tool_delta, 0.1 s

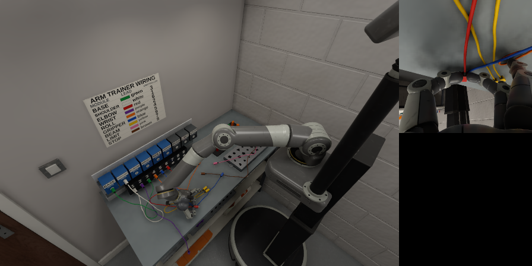R -50 1070 533, 49 86 13, 1 -15 99, 6, tips 0 -18 157, 30 99 174, 0 12 161, -30 94 177. Base. Camera 1084, -1 67 74, 100 2 0

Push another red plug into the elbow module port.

R503502507505499495494t500516491i500496502m500472480r500500500 B500500500
